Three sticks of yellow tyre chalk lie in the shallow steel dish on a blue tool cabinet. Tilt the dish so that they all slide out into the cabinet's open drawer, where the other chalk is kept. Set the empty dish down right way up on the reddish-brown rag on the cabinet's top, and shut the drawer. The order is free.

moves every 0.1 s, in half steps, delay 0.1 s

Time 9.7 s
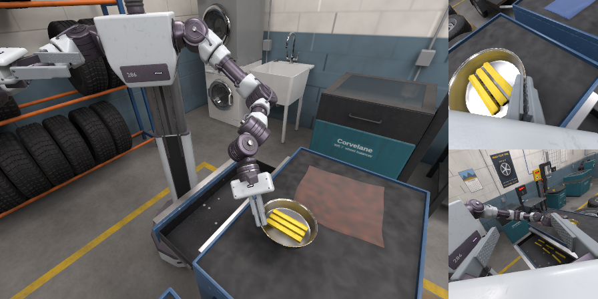C535 R412523377595509530530506405104e313545405 L518624332519562424407536506004e532579448

L401488540
L403486536502498504500
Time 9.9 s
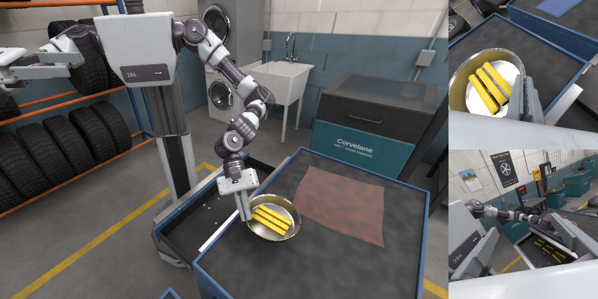C535 R412523377595509530530506405104e313545405 L507623336520562424407537506004e530581449

L405488534504494512500
L415486526506486516500e438546485
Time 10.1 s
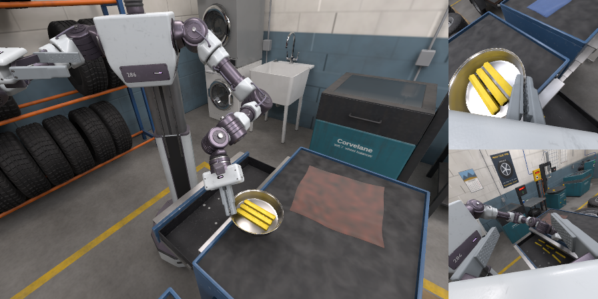C535 R412523377595509530530506405104e313545405 L497622340519563425406535505004e528583448

L422486520506480518500
L430486516506476520500
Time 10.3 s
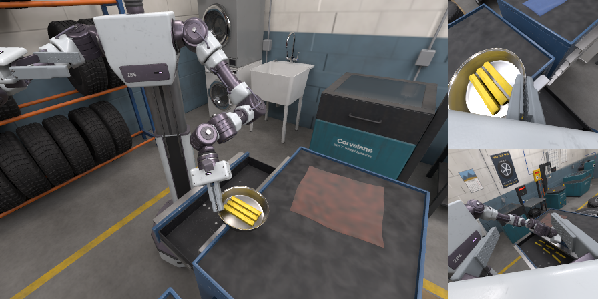C535 R412523377595509530530506405104e313544405 L489621343519567428404528500004e522588447

L436488513504472520500
L440490511504470518500
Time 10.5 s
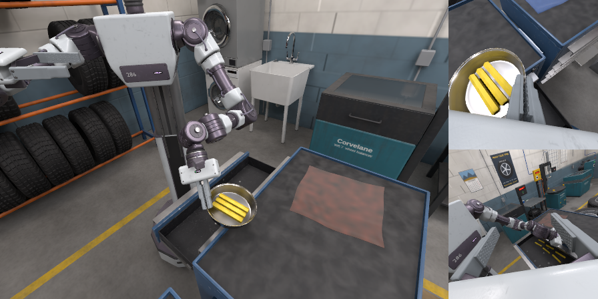C535 R412523376595509530530506405104e313544405 L481620344521570432402520491004e513593446

L444492511502470518500
L448496511502470520500
